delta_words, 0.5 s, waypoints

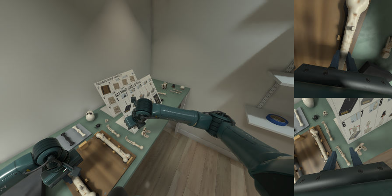R -74 416 370, -30 87 39, 78 -1 62, 41. L -319 522 170, 0 100 -1, -56 -1 -83, 21. Base. Camera 570, 0 55 84, 100 0 0

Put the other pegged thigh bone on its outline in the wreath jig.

R right 0 tipaway 0 close 1 L right 3 down 18 away 4 tipaway 0 close 21 B500500500
